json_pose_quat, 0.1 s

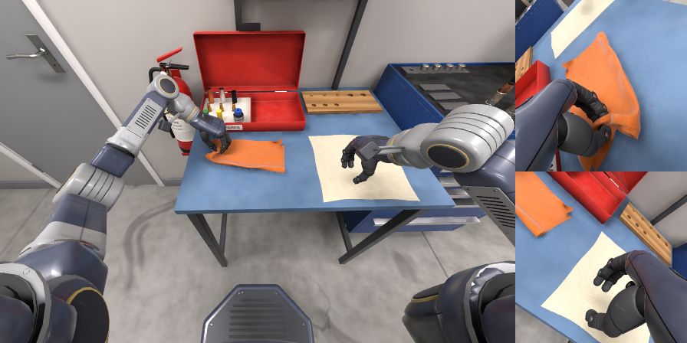R 405 -243 960, -1 0 -100, 99 12 -1, 35, tips 15 22 124, 24 72 125, 6 72 126, -10 40 66, -21 39 59. L 579 137 863, 0 -5 -100, 8 100 -5, 3, tips 16 -40 122, 23 -58 124, 6 -59 124, -10 -41 58, -21 -39 53. Base. Head 0 52. Camera 108 -1 1340, 61 0 -79, 0 -100 0
{"right": {"position": [0.405, -0.243, 0.960], "rotation": [0.004, -0.662, -0.750, 0.003], "gripper": 0.035, "thumb": [0.015, 0.022, 0.124], "index": [0.024, 0.072, 0.125], "middle": [0.006, 0.072, 0.126], "ring": [-0.010, 0.040, 0.066], "little": [-0.021, 0.039, 0.059]}, "left": {"position": [0.579, 0.137, 0.863], "rotation": [0.002, 0.041, 0.999, -0.024], "gripper": 0.003, "thumb": [0.016, -0.040, 0.122], "index": [0.023, -0.058, 0.124], "middle": [0.006, -0.059, 0.124], "ring": [-0.010, -0.041, 0.058], "little": [-0.021, -0.039, 0.053]}, "base": [0.000, 0.000, 0.000], "head": [-0.001, 0.907]}

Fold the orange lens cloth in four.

{"right": {"thumb": [0.015, 0.023, 0.125], "ring": [-0.010, 0.041, 0.066], "little": [-0.022, 0.039, 0.059]}, "left": {"position": [0.578, 0.138, 0.859], "rotation": [0.001, 0.041, 0.999, -0.022], "gripper": 0.012, "thumb": [0.015, -0.033, 0.124], "index": [0.023, -0.061, 0.125], "middle": [0.006, -0.060, 0.125], "ring": [-0.010, -0.040, 0.064], "little": [-0.021, -0.040, 0.058]}}
